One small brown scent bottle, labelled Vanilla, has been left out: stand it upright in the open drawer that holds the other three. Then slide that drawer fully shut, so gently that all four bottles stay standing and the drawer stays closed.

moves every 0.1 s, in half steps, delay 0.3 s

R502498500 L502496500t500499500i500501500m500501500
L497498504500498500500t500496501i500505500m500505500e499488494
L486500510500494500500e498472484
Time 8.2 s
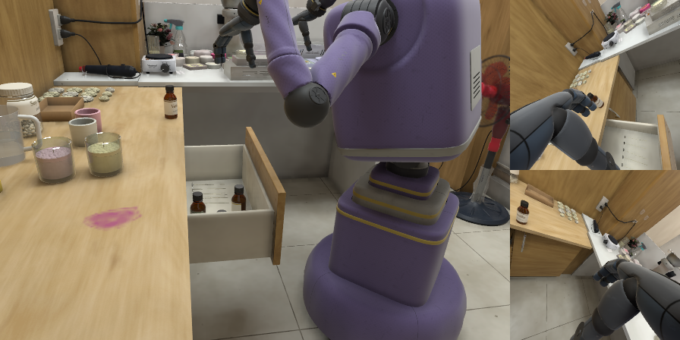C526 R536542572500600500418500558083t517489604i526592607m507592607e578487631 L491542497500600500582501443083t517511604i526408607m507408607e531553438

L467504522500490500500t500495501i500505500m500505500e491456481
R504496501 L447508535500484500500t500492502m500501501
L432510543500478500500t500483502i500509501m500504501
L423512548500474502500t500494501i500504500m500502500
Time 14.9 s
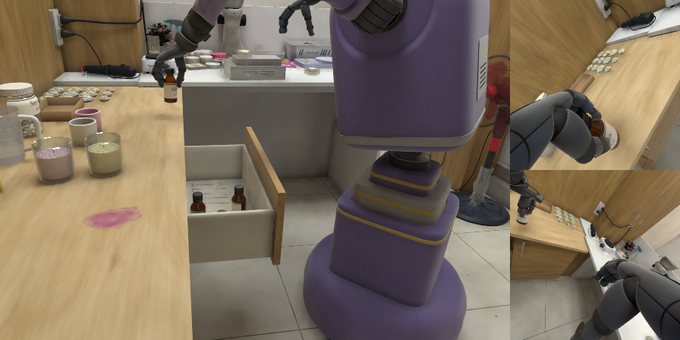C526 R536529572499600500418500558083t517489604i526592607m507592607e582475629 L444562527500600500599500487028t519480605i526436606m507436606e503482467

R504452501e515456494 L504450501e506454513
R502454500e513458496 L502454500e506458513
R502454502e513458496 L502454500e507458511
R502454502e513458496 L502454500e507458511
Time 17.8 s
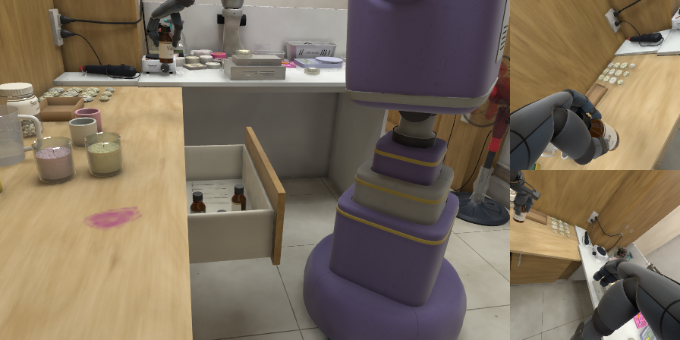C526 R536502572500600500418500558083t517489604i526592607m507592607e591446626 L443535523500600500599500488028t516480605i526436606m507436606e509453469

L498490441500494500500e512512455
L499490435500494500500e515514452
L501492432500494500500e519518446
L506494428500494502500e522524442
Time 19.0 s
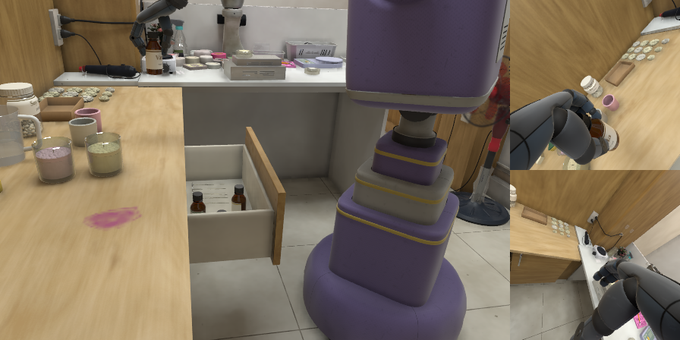C526 R536502572500600500418500558083t517489604i526592607m507592607e591446626 L444535481500600500600500501028t516480605i526436606m507436606e523467436

L537524449498492500500
L540528455500492500500e550570473
L544532462500492502500e551574479
L547536470500492500500e552576487
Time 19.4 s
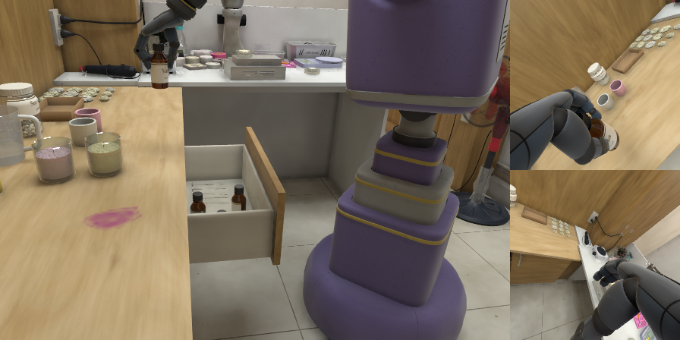C526 R536502572500600500418500558083t517489604i526592607m507592607e591446626 L450540467500600500600500507028t516480605i526436606m507436606e533479425

L547536478500492500500e551576495
L546534488500492500500e548574503
L545534494500492500500e547574510
L544532502500492500500e544574518
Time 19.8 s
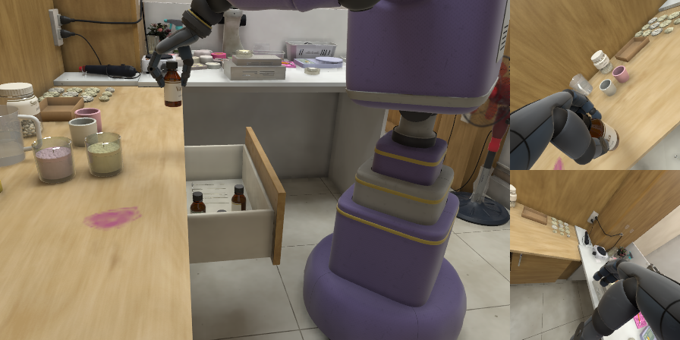C526 R536502572500600500418500558083t517489604i526592607m507592607e591446626 L459548459500600500599500514028t516480605i526436606m507436606e545496420

L543530510500492500500e541572526
L541528514500492500500e538570531
L538526519500492500500e536566535
L535522521500494500500e531560539
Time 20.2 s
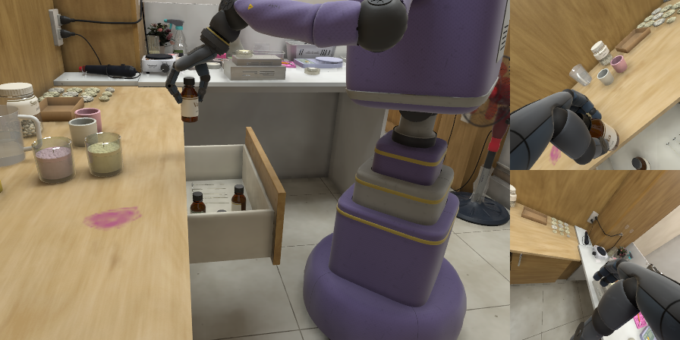C526 R536502572500600500418500558083t517489604i526592607m507592607e591446626 L470557458500600500598500520028t516480605i526436606m507436606e558516424

L533518523500494500500e529554540
L531516524500494500500e527550540
L527514524500496500500t501464484e523544541
L525510524500496500500e521538539
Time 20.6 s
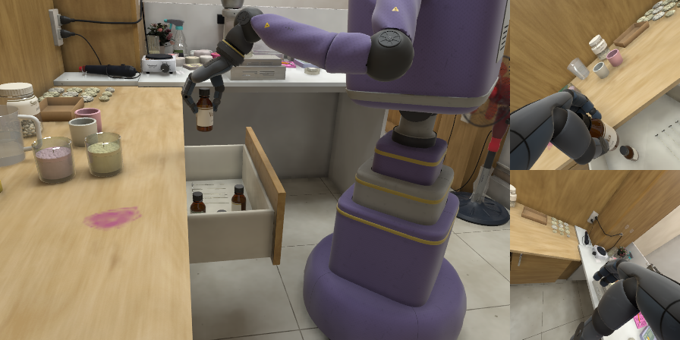C526 R536502572500600500418500558083t517489604i526592607m507592607e591446626 L476563462500600500597500525028t516480605i526436606m507436606e564526429

L523508523500496500500e517532537
L519504521500496502500e513528534
L518504519500496500500e512522530
L514502516e509518525
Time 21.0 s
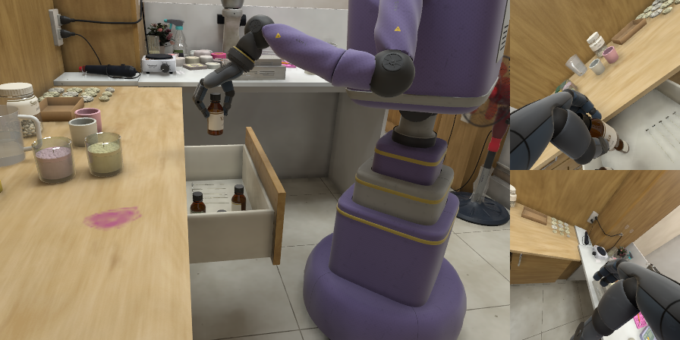C526 R536502572500600500418500558083t517489604i526592607m507592607e591446626 L482566468500600500596500529028t517480605i526436606m507436606e571538440

L513500512500498500500e505514519
L509500507e504510515
L505498505
L504496503
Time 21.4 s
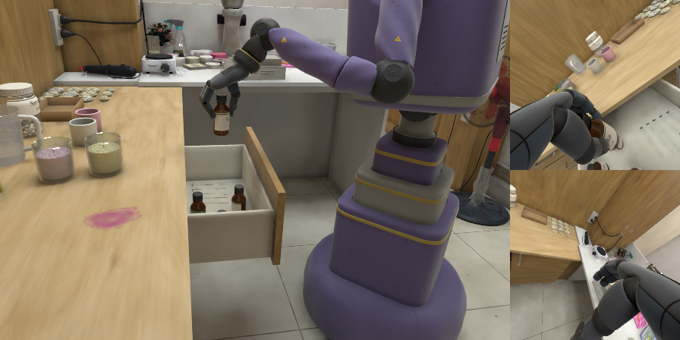C526 R536502572500600500418500558083t517489604i526592607m507592607e591446626 L485568471500600500595500531028t517480605i526436606m507436606e574542445

hold
hold
L502506500
L504522501t500469488i500523491m500513497
L504548503t499473491i500520493m500511498
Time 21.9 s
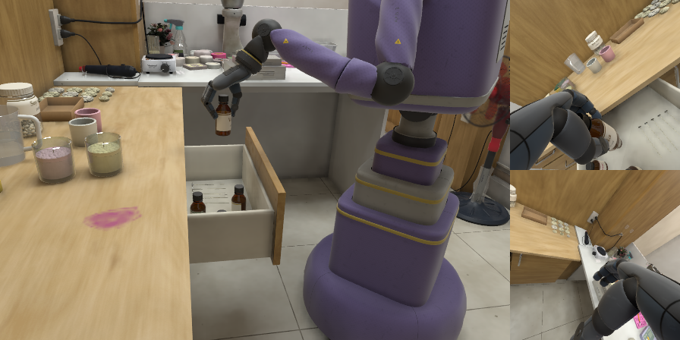C526 R536502572500600500418500558083t517489604i526592607m507592607e591446626 L485568472500600500595500531028t517480605i526436606m507436606e574542446

L504570503t499476493i500518494m500510498
L504584503498500502500t498478493i500517494
L501592504t498479494i500516495m500509498
L494592503t498480494i500515495m500508498
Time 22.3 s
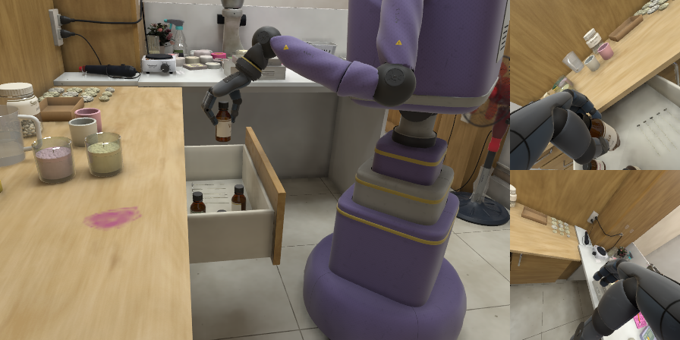C526 R536502572500600500418500558083t517489604i526592607m507592607e591446626 L485574472500600500595500531029t517480605i526436606m507436606e576543448

L486590500t498481494i500514495
L478586497t498481495i500514496
L474582496t498482495i500513496m500507498e464508525
L475576494e460506525
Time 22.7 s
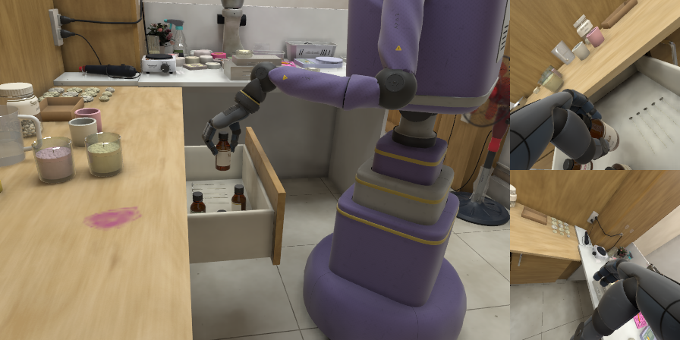C526 R536502572500600500418500558083t517489604i526592607m507592607e591446626 L484597472500600499595500531029t517481605i526436607m507436607e577547454

L478568495e462504527
L490550499e472504524
L498530500t499483496e484502516
L502512500
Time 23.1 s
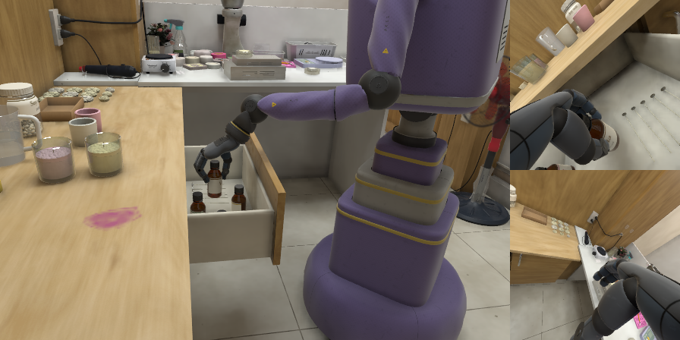C526 R536502572500600500418500558083t517489604i526592607m507592607e591446626 L479613471500600499595500531030t516481605i526436606m507436606e572548458

hold
L502496500
hold
hold
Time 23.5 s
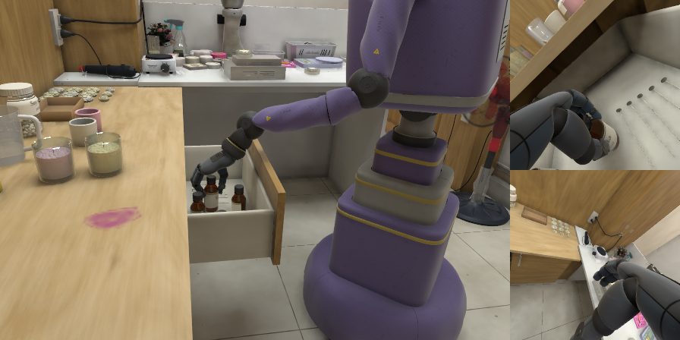C526 R536502572500600500418500558083t517489604i526592607m507592607e591446626 L477622471500600500595500531030t516482605i526436606m507436606e568548462

hold
L502498500
L502502500
L502506500
L502508500
L502508500
L502496500
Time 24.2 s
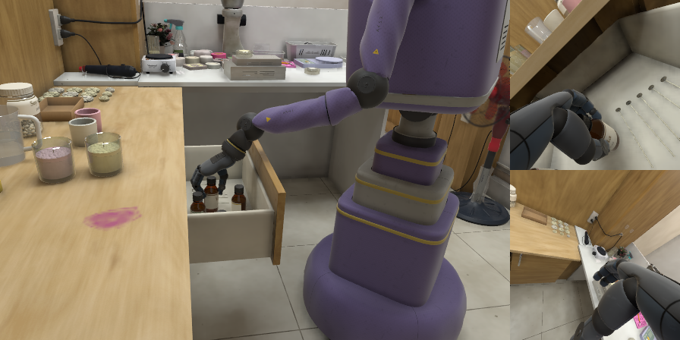C526 R536502572500600500418500558083t517489604i526592607m507592607e591446626 L477623471500600500595500531030t516482606i526436606m507436606e568549462

hold
hold
hold
hold
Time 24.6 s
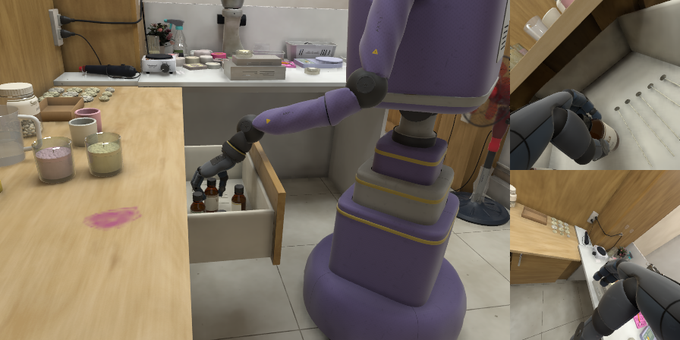C526 R536502572500600500418500558083t517489604i526592607m507592607e591446626 L478624471500600499595500531030t516482605i526436606m507436606e567549463

hold
Lt500483496i500512497m500506499
Lt500492499i500506499m500503500
Lt500501500i500499500m500499500
Lt500502500i500498500m500498500
Lt500504500i500496500m500496500
Lt500512500i500490500m500489500
Li500492500m500489500
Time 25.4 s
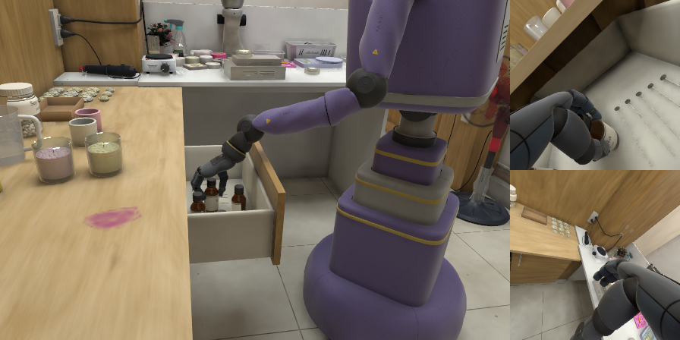C526 R536502572500600500418500558083t517489604i526592607m507592607e591446626 L477624471500600500595500531033t516483606i526435607m507435607e567549463

Lt500507500m500494500
hold
hold
hold
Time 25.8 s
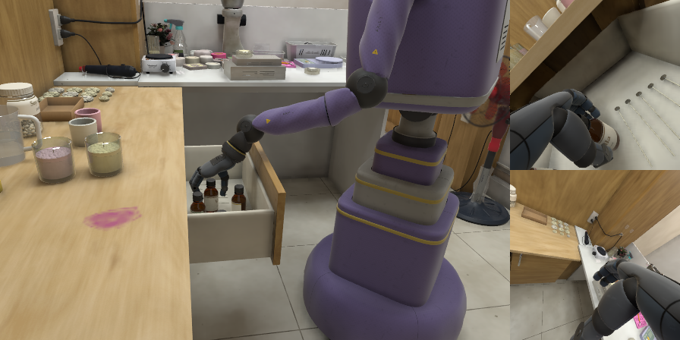C526 R536502572500600500418500558083t517489604i526592607m507592607e591446626 L477624471500600499595500531052t516494606i526425607m507425607e567549463

hold
L500496500
hold
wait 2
L500496500
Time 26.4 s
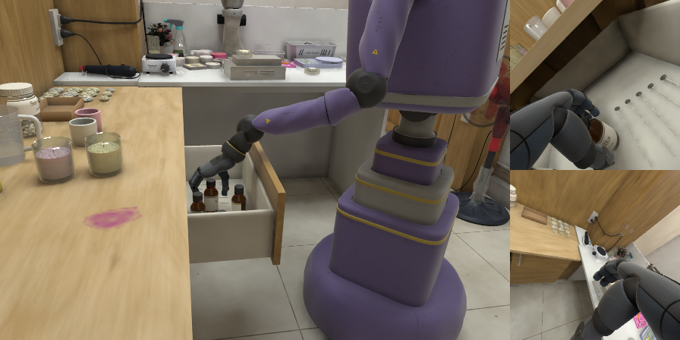C526 R536502572500600500418500558083t517489604i526592607m507592607e591446626 L477624471500600500595500531054t516495606i526425607m507425607e567549463

L500490500
L500480500
L506462501
L512440500
L520420503
L528406504
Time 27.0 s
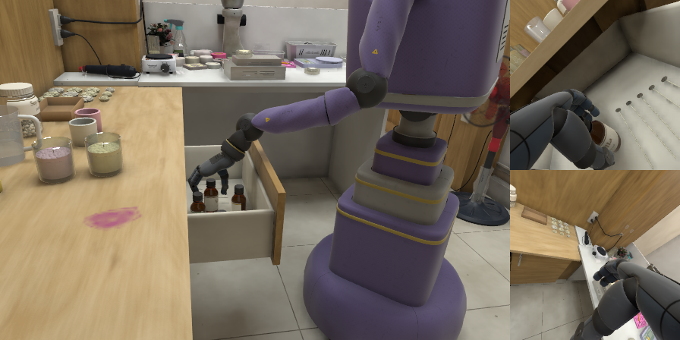C526 R536502572500600500418500558083t517489604i526592607m507592607e591446626 L477622471500600500595500531054t516495606i526425607m507425607e567548462

L532398504
L527394506
L537404507500500502500
L559422510499502506500e550488473
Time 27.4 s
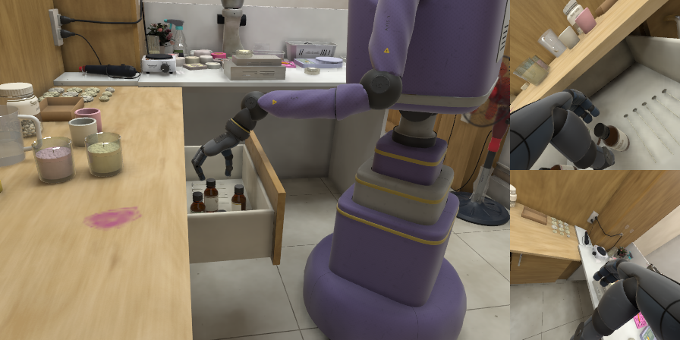C526 R536502572500600500418500558083t517489604i526592607m507592607e591446626 L481604471500600499595501531054t516495606i526425607m507425607e576547455

L583450513497506510500
L599476518496508512500
L608492521498508514500e613476497
L610498519496508516500e604456478
